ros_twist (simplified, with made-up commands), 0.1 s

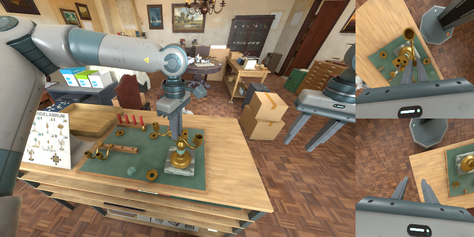R 417 -378 1148, 0 0 -100, 49 87 0, 46. L 464 21 1122, -2 -2 -100, -88 47 1, 13. Base. Camera 142 2 1444, 80 3 -60, 4 -100 0

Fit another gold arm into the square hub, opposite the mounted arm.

right_twist: {linear: {x: 0.000, y: 0.000, z: 0.000}, angular: {x: 0.00, y: 0.00, z: 0.00}}
right_gripper: {position: 0.046}
left_twist: {linear: {x: 0.112, y: -0.136, z: 0.038}, angular: {x: -0.03, y: -0.01, z: 0.67}}
left_gripper: {position: 0.000}
cmd_vel: {linear: {x: 0.000, y: 0.000}, angular: {z: 0.00}}
